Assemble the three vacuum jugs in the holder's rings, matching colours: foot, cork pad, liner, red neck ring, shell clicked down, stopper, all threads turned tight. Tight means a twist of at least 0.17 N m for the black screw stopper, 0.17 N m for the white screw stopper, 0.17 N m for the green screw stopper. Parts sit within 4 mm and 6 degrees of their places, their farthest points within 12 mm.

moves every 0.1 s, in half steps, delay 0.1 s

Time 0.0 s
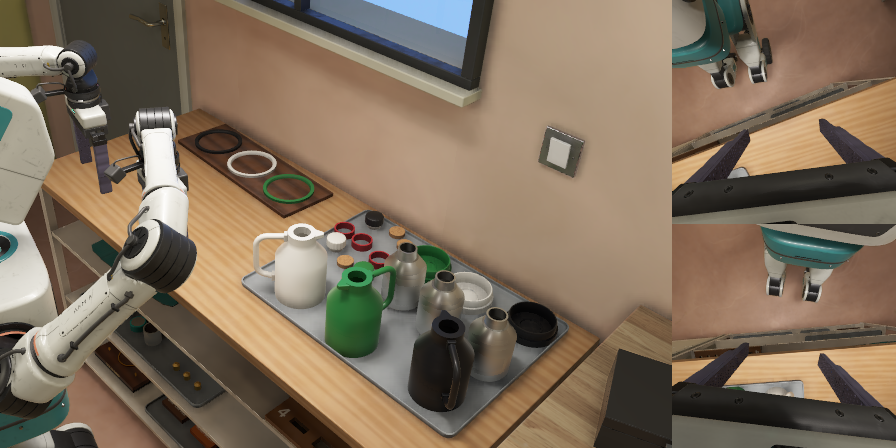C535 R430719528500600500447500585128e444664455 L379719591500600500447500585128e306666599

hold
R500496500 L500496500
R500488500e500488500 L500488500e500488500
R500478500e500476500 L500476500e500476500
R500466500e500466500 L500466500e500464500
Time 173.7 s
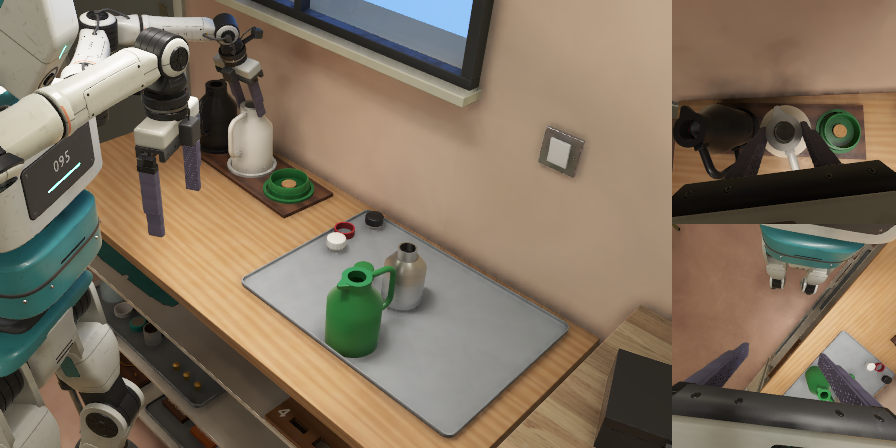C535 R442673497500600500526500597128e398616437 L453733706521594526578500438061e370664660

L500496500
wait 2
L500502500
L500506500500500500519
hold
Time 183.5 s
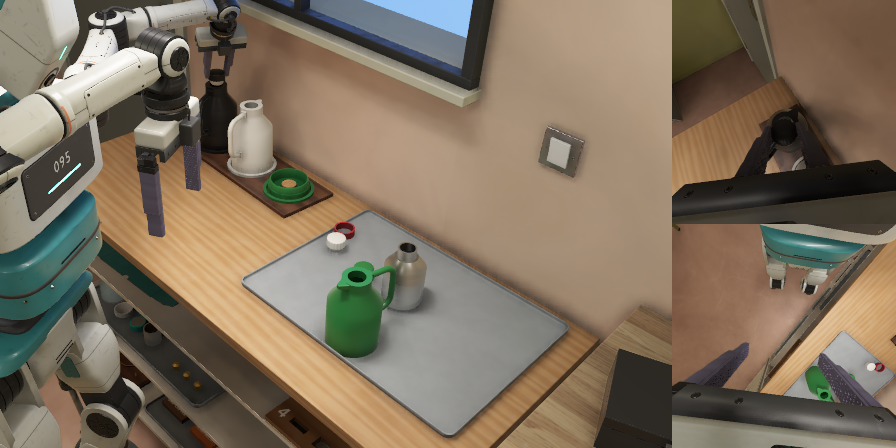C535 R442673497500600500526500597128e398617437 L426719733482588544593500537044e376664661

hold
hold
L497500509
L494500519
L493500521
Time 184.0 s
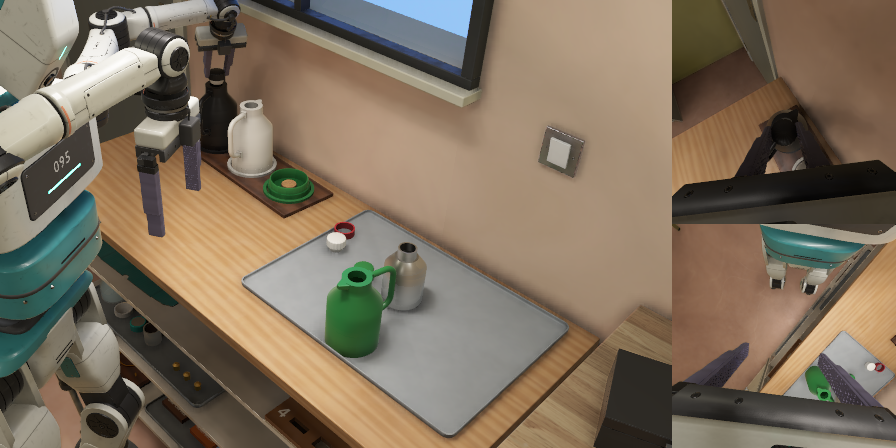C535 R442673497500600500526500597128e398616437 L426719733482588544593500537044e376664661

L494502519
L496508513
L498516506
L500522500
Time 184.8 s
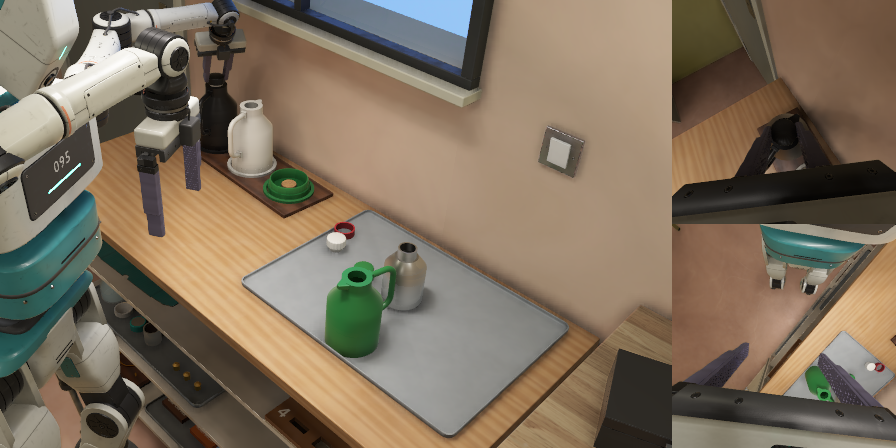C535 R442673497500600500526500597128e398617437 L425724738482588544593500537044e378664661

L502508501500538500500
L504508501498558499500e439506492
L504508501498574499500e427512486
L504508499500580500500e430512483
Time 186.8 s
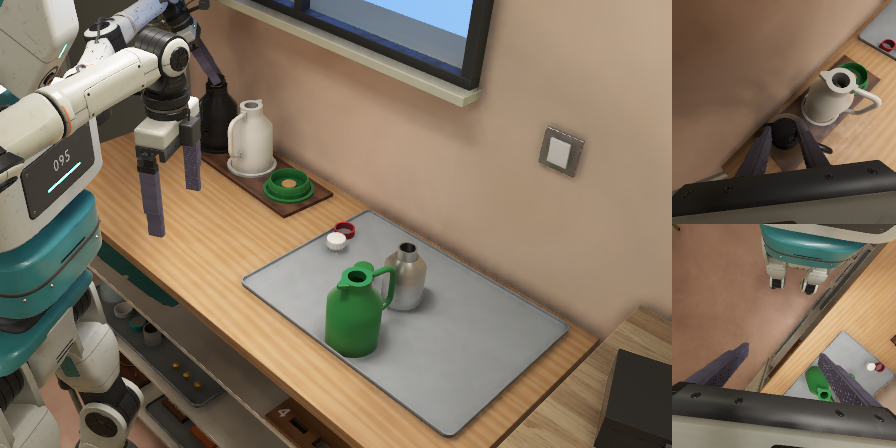C535 R442673497500600500526500597128e398616437 L426724737548588505511500401044e373671661

L499502502500442500500
L499500502500428500500e429496478
L499498502500422500500
L499498502500420500500e473478491
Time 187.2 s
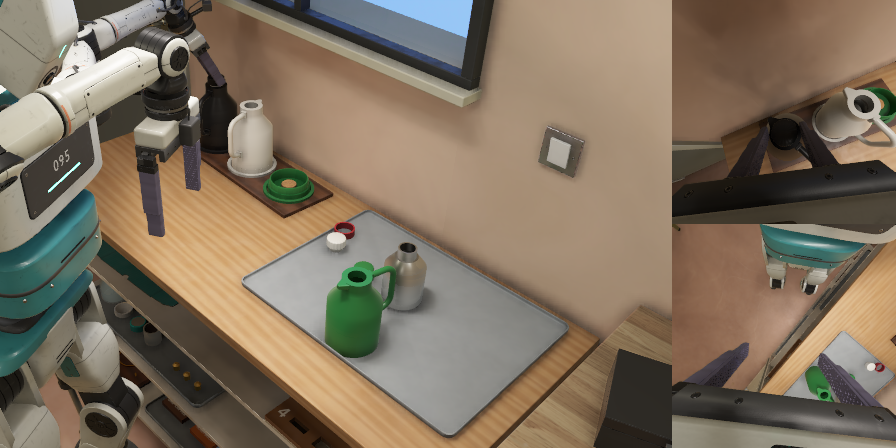C535 R442673497500600500526500597128e398616437 L426725737539588527556500417057e359672658

L497500501501418498500
L497500501499418497500
L497500501498418499500e535474510
L498500499500418500500
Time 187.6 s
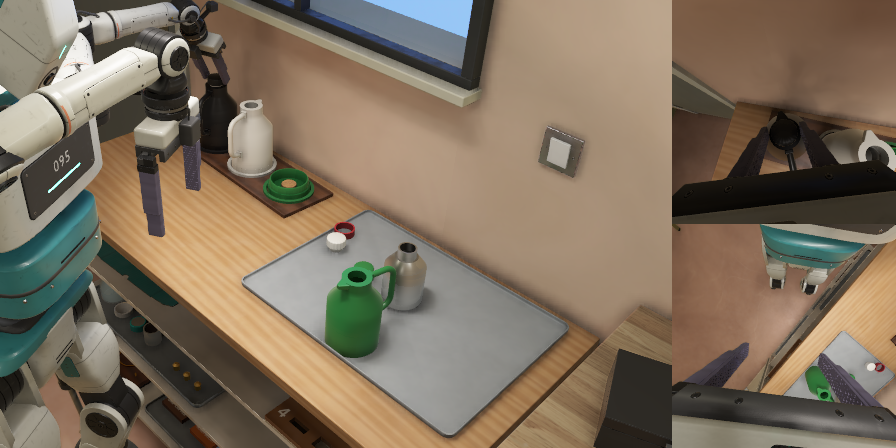C535 R442673497500600500526500597128e398616437 L425724738517588544593500463057e357666657

L498500499500420500500
L497500501501420498500
L496500501501418498500
L496500499500420500500
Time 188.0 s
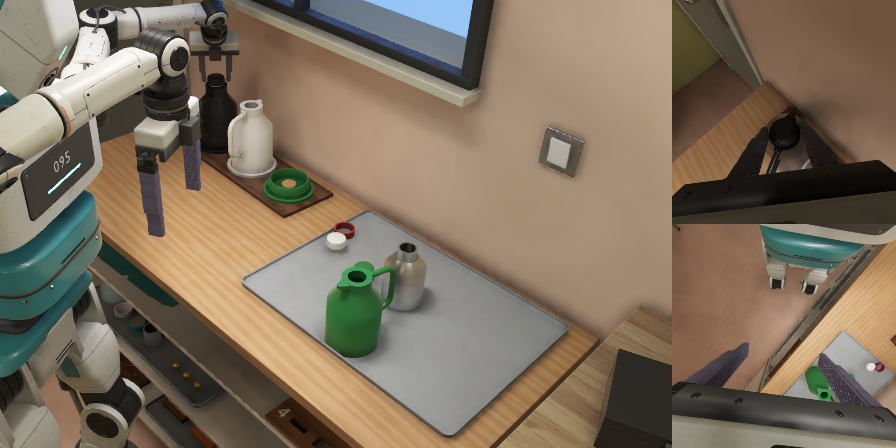C535 R442673497500600500526500597128e398616437 L425725738489588547597500523057e370663660

L499500497500434500500
L499500497500452500481
L498500499502474501500
hold
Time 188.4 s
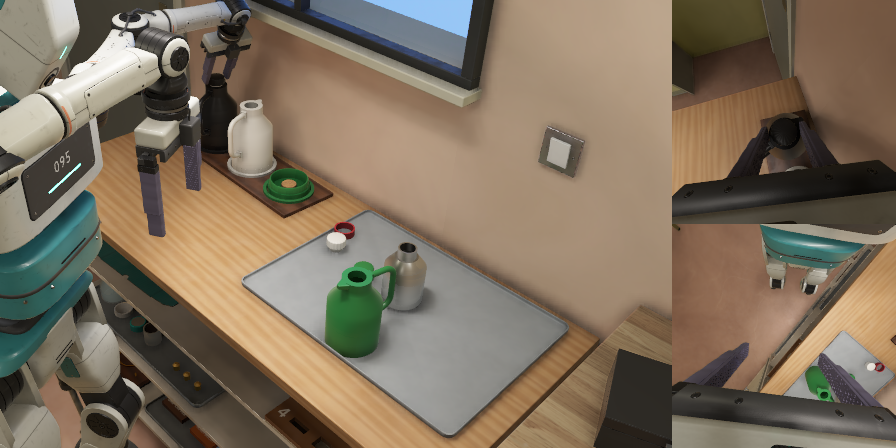C535 R442673497500600500526500597128e398616437 L425724737472588538580500560057e388665661

hold
hold
hold
L500500500500504500490
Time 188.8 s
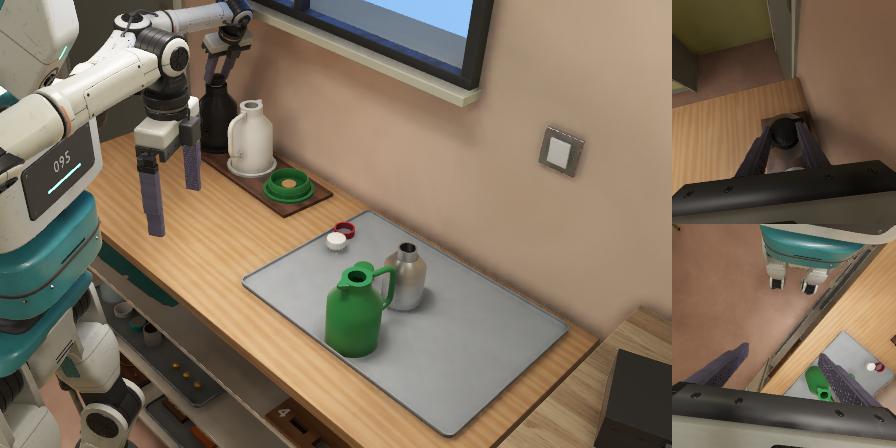C535 R442673497500600500526500597128e398616437 L424725737470588538578500563045e390665661

L500500500500518500490e473502504
L501500503498538499490
L501500503498558499500
L502500501500572500500
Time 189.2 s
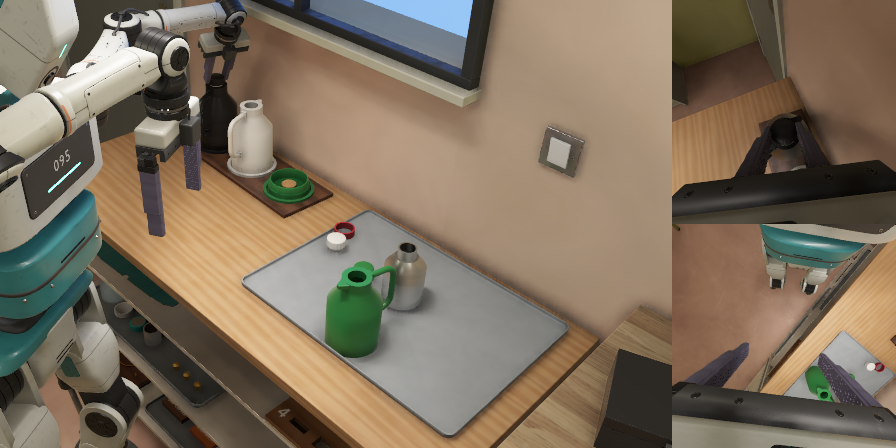C535 R442673497500600500526500597128e398616437 L425725738478588542589500546044e384665661

L504500501500580500500
L504500501500580500500e419504483
L504500501500580500500
L504500499499580502500e448522487
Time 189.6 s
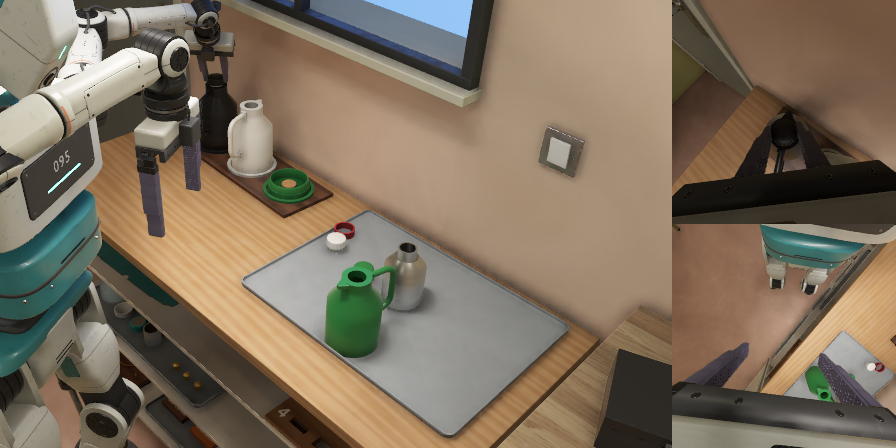C535 R442673497500600500526500597128e398616437 L425725738506588548599499489044e365663659

L504500499499580502500
L503500499500582500500
L503500499500582500500e494534498
L503500499499580502500
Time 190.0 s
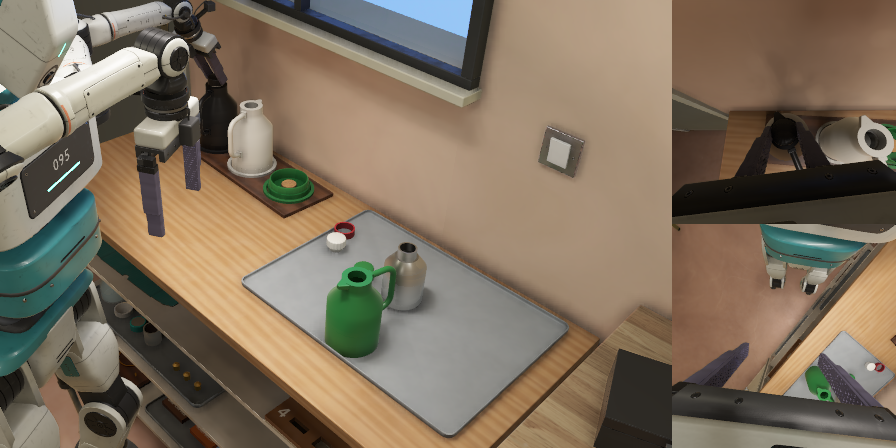C535 R442673497500600500526500597128e398616437 L426725737532588536576499435044e355668657

L505500497501580503500
L503500497502578501500
L501500498502566501500
L503500499502550501500
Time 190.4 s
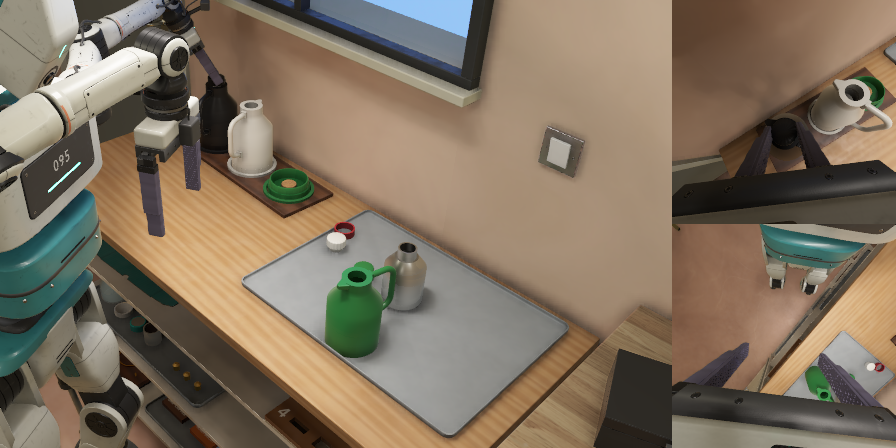C535 R442673497500600500526500597128e398616437 L426725737547588513528499404044e363673659

L503500499501528503500
hold
hold
hold
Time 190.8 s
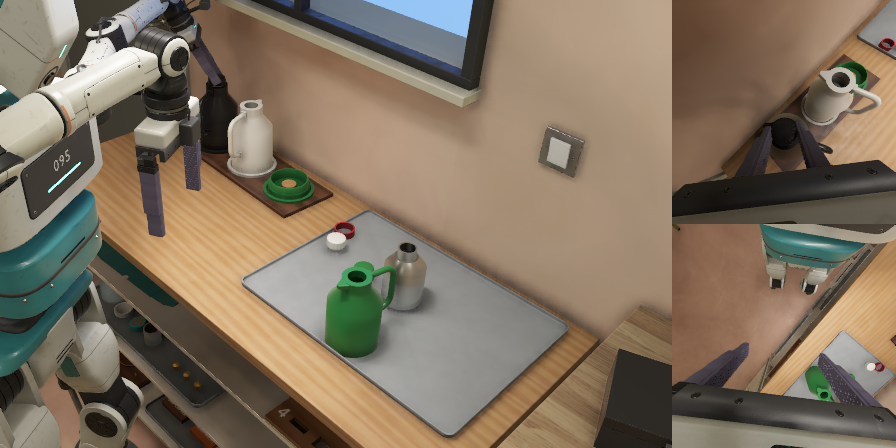C535 R442673497500600500526500597128e398616437 L426725737547588505511500401044e374671661

L500500500500500500513
L500500500
hold
hold
hold
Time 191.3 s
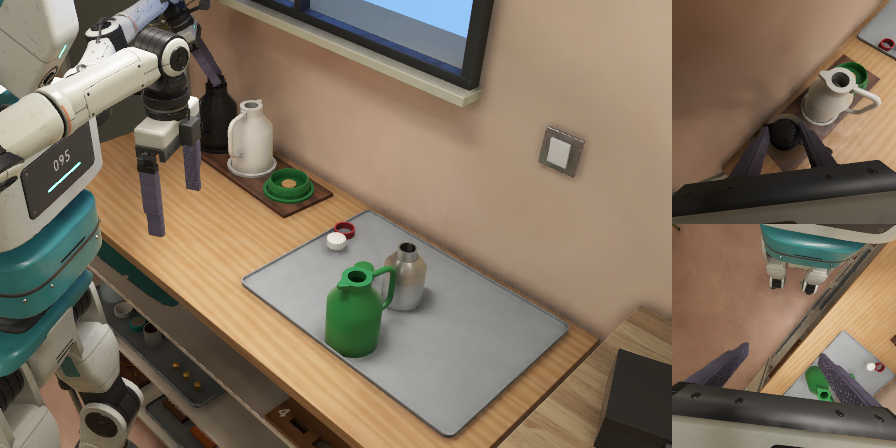C535 R442673497500600500526500597128e398616437 L426725737548588505510500401055e374671661

hold
L497502501500498500500
L497500501500482500500
L499500504500462500500
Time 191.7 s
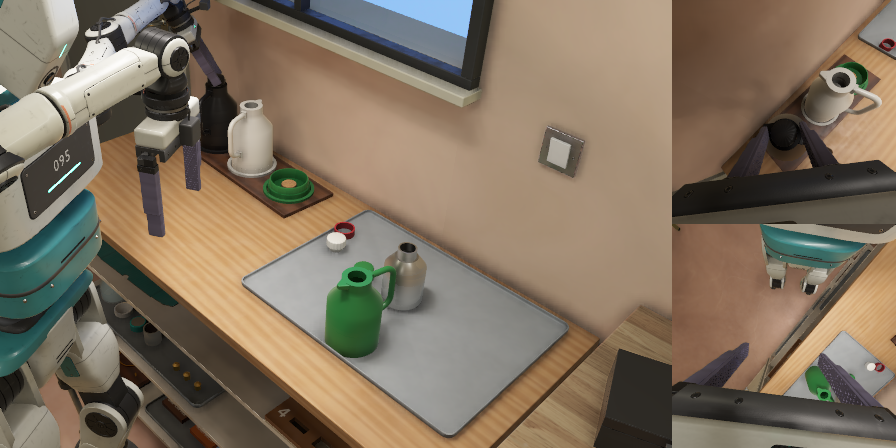C535 R442673497500600500526500597128e398616437 L426725737547588506513500401057e374671661

L499500502500442500500e422510480
L499500502500428500500
L499498502501420498500
L498500499501420498500e473474493
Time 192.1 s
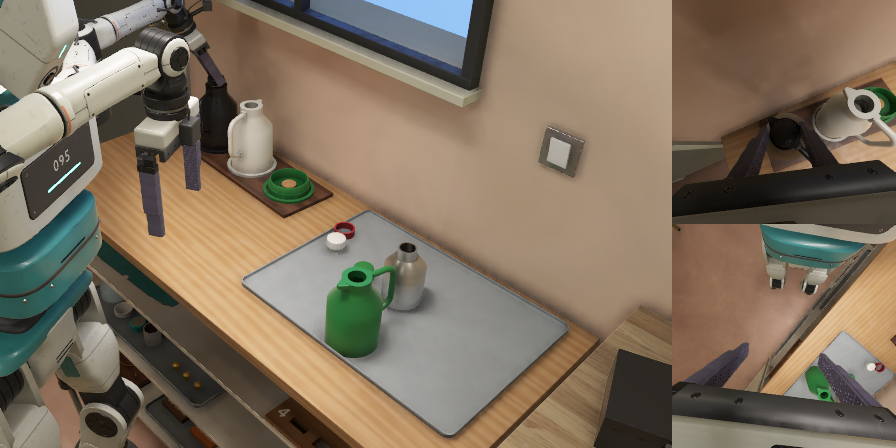C535 R442673497500600500526500597128e398616437 L426725738539588527556501417057e359672658

L498500499501420498500
L499500502499418497500e519468506
L499500502498418499500
L498500499500418500500e552482515
